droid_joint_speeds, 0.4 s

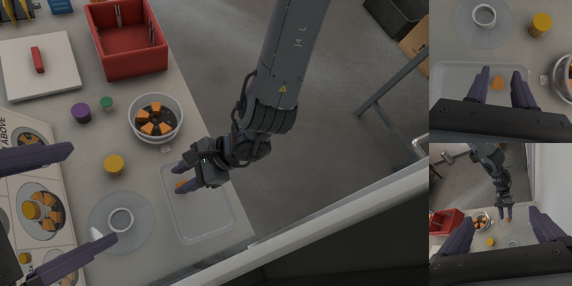R joints 67 25 -106 93 -22 16 -120, 374 105 1193, -22 81 -55, 97 16 -17, 94. L joints 40 38 -117 55 -12 29 -164, 293 265 872, -10 -57 -82, -98 19 -1, 38. Torso joints 772. Camera 485 156 1497, -36 31 -88, 39 91 16

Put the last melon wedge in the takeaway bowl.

[0.00, 0.01, 0.00, 0.01, 0.00, 0.00, 0.00, 0.00, -0.04, -0.05, 0.00, -0.10, 0.02, 0.04, 0.00, 0.59, 0.000]
